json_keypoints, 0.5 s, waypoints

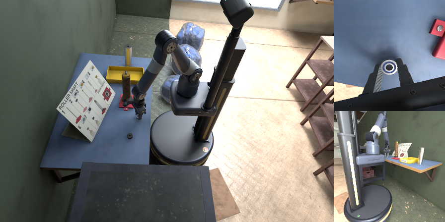R 395 185 742, -1 -1 -100, 48 -88 0, 30. Base. Camera 402 1119 1938, -13 -63 -77, -99 7 11
{"arm": {"points": [395.7, 185.6, 861.5, 382.7, 206.7, 741.4, 406.9, 162.5, 741.6]}, "base": [0.0, 0.0, 0.000]}

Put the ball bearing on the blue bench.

{"arm": {"points": [395.4, 184.9, 854.2, 379.3, 212.3, 734.1, 410.2, 155.9, 734.3]}, "base": [0.1, 0.0, 0.000]}
